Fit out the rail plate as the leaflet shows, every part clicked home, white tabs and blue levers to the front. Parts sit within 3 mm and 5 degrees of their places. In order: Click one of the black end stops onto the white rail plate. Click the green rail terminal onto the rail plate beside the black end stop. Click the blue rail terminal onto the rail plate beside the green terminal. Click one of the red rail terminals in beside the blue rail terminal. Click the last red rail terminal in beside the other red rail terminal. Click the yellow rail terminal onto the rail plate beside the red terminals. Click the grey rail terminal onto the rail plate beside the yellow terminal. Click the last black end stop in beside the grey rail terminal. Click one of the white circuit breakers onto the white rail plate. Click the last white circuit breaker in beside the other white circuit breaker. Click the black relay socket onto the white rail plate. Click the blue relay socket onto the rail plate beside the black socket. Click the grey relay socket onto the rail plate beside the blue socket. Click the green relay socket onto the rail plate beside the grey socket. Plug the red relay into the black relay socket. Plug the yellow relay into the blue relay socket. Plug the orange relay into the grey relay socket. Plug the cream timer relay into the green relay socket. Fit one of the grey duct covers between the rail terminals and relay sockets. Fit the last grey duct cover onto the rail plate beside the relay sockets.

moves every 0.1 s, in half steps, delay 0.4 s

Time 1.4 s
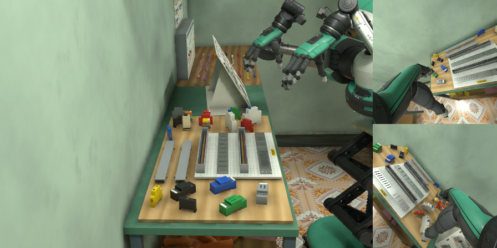C522 R567601627501600500403501476096t515488623i521606624m504606625r487607622l472604602e583599704 L579590542500600501597500524096t515512623i521394624m504394625r487393622l472396602e644601504

hold
E490499
E466496
E432492
E398488
E374486
E366485
E376486
E402489
E439493
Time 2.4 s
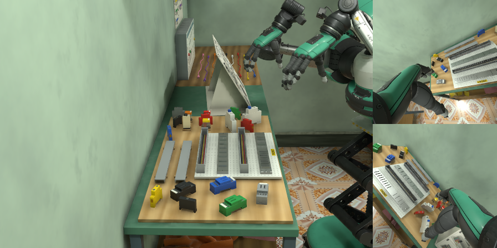C522 R567601627500600500403501476096t515488623i521606624m504606625r487607622l472604602e583599704 L579590542500600501597500524096t515512623i521394624m504394625r487393622l472396602e644601504

hold
hold
hold
hold
hold
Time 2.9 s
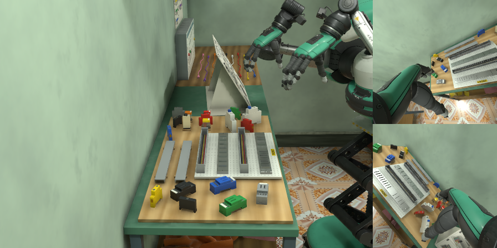C522 R567601627500600500403501476096t515488623i521606624m504606625r487607622l472604602e583599704 L579590542500600501597500524096t515512623i521394624m504394625r487393622l472396602e644601504

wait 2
R500502500 L500502500
Re506496505 Le509494499
Re510488510 Le518488497
Re515482514 L500498500e524482495
R503504500e516484516 Le526482496
Re520478518 Le529476496
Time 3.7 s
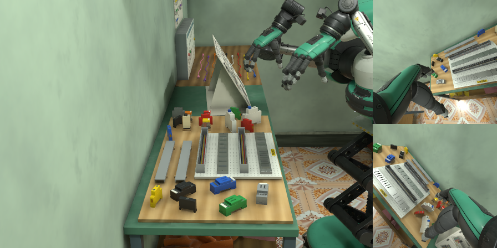C522 R567601627501600500403501476096t515488623i521606624m504606625r487607622l472604602e583599704 L579590542500600501597500524096t515512623i521394624m504394625r487393622l472396602e644601504

Re523474518 Le534472495
Re523472518 Le534470495
Re522472516 Le532470497
Re521474515 Le530472498
Re521472515 L500500500e529470499
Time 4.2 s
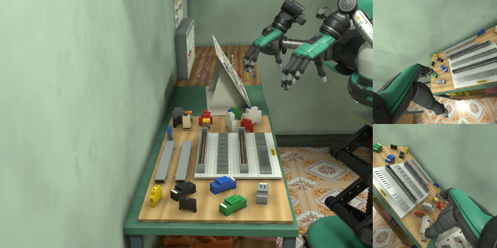C522 R567601627501600500403501476096t515488623i521606624m504606625r487607622l472604602e587595707 L579590542500600501597500524096t515512623i521394624m504394625r487393622l472396602e649597503

R500498500e519472513 L500498500e529468499
Re518474512 Le526470499
Re517478510 Le522474499
R500500500e513482508 L500500500e516482501
R500498500e508488504 Le510486500
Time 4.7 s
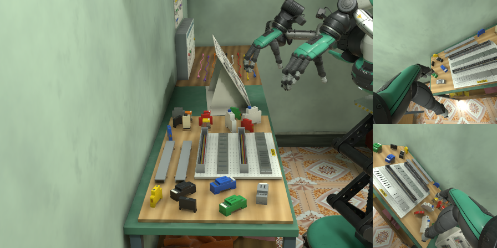C522 R567601627501600500403501476096t515488623i521606624m504606625r487607622l472604602e592587712 L579590542500600500597500524096t515512623i521394624m504394625r487393622l472396602e657589503

Re503494500 L500498500
hold
hold
hold
hold
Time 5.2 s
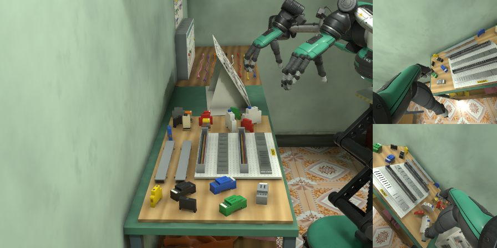C522 R567601627501600500403501476096t515488623i521606624m504606625r487607622l472604602e596582714 L579590542500600500597500524096t515512623i521394624m504394625r487393622l472396602e662583503

Lm500501500
Li498500500m500515500r500508501l500501501
Li496500500m500547485r500538496l502520507
Li495500500m501555465r502563471l505552499
Lm502542453r502554450l507563471
Li498500500m502518464r502527451l505542452
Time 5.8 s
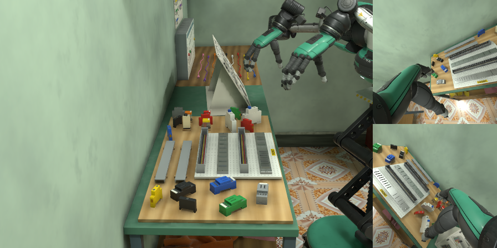C522 R567601627501600500403501476096t515488623i521606624m504606625r487607622l472604602e596582714 L579590542500600500597500524096t515512623i521394624m504395625r487393622l472396602e662583503

Lr501505472
Ll500500484
Ll501500498
Rm500499500 Lm500500499r500500499l501500498
Ri498500500m500485500r500492501l500499501 Ll500499497
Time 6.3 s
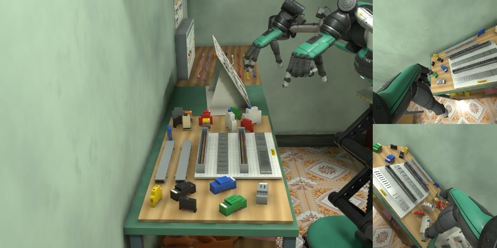C522 R567601627501600500403501476096t515488623i521606624m504606625r487607622l472604602e596582714 L579590542500600500597500524072t515512623i516396624m506455580r490460576l479462579e662583503

Ri496500500m500453485r500462496l502480507
Ri495500500m501445465r502437471l505448498
Rm502458453r502446450l507437471
Ri498500500m502482464r502473451l505458452
Rr501495472
Rl500500482
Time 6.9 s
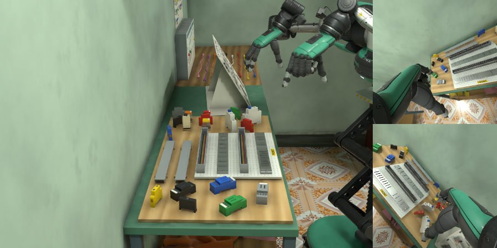C522 R567601627501600500403501476093t515488623i519606624m504586624r487594623l472600605e596582714 L579590542500600500597500524072t515512623i516394624m506456574r490460566l478461560e662583503

hold
Rm500500499r500500499l501500498 E508503
E530509
E563519
E597530
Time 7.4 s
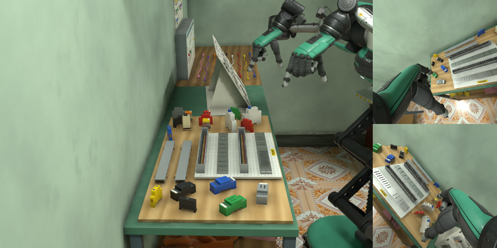C522 R567601627501600500403501476072t515488623i516605624m506544575r490540567l478539562e596582714 L579590542500600500597500524072t515512623i516394624m506456574r490460566l478461560e662583503

E624538
E637542
E635542
E618536
E587527
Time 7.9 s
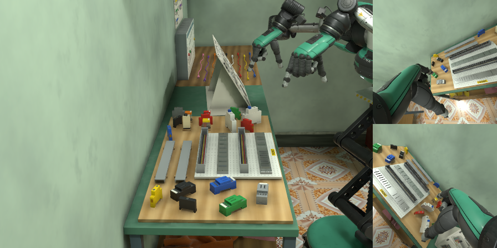C522 R567601627501600500403501476072t515488623i516605624m506544574r490540566l479539560e596582714 L579590542500600500597500524072t515512623i516394624m506456574r490460566l478461560e662583503

hold
hold
hold
hold
hold
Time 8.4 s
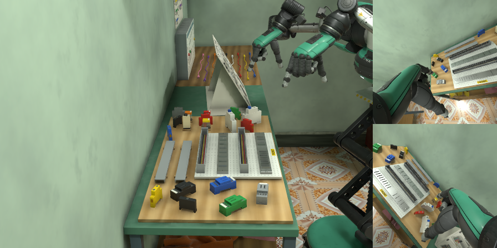C522 R567601627501600500403501476072t515488623i516605624m506544574r490540566l479539560e596582714 L579590542500600500597500524072t515512623i516394624m506456574r490460566l478461560e662583503

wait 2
B501502499
B503508495
B508518489
B513528482
B518538476
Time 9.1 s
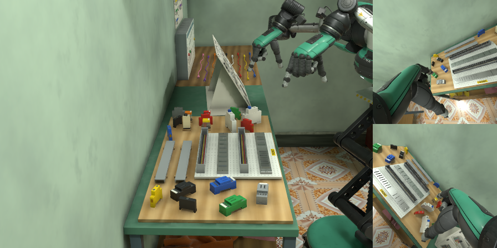C522 R567601627501600500403501476072t515488623i516605624m506544574r490540566l479539560e596582714 L579590542500600500597500524072t515512623i516394624m506456574r490460566l478461560e662583503

B522547470
L499502496 B526554465
R499500498 B528558462
B529561461
B530563460
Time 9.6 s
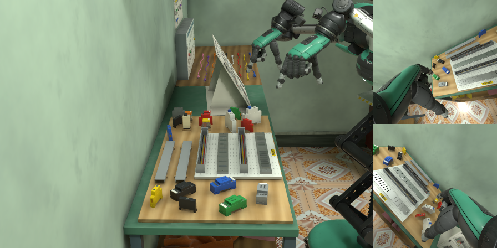C522 R566600623500600500402500480072t515488623i516605624m506544574r490540566l479539560e598582706 L575589538500600500598500520072t515512623i516394624m506456574r490460566l478461560e654583492

B530562460
B529559462
B526554465
B522548469
B518539475
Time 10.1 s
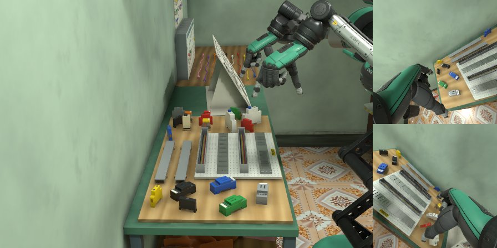C522 R558601605500600500400500494072t515488623i516605624m506544574r490540566l479539560e602582685 L554590519500600500600500506072t515512623i516394624m506456574r490460566l478461560e629583465

B514530481
B509519488
B504509494
hold
hold
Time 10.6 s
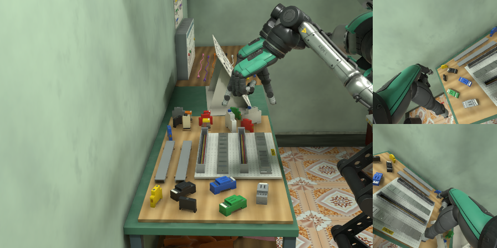C522 R549601591501600500400501506072t515488623i516605624m506544574r490540566l479539560e602582666 L535590506501600501600499494072t515512623i516394624m506456574r490460566l478461560e603583445

hold
hold
hold
hold
hold
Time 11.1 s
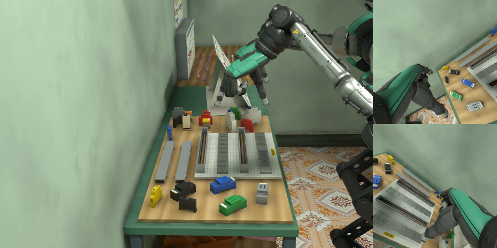C522 R547601590501600500400501508072t515488623i516605624m506544574r490540566l479539560e602582663 L531590505500600500600500492072t515512623i516394624m506456574r490460566l478461560e598583441

E498501
E486511
E469524
E459533
E466527
